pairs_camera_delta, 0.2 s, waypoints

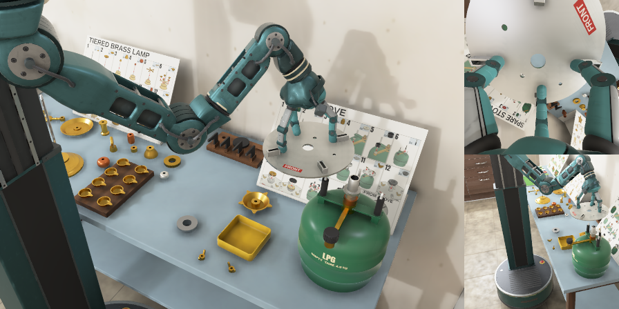R 160 -49 1060, 4 79 61, -97 -11 21, 86, tips 0 -76 152, 54 31 155, -14 8 153. Base. Camera 928, 0 -80 -61

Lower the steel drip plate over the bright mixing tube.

position x=+61 y=+28 z=-46 rotation rx=-0.9 ry=-0.5 rz=+2.5 grip=+33 thumb thumb_x=+0 thumb_y=-23 thumb_z=-9 index index_x=+24 index_y=+14 index_z=-8 middle middle_x=+0 middle_y=+0 middle_z=+0 | base forward=+0 left=+0 turn_left=+0.0
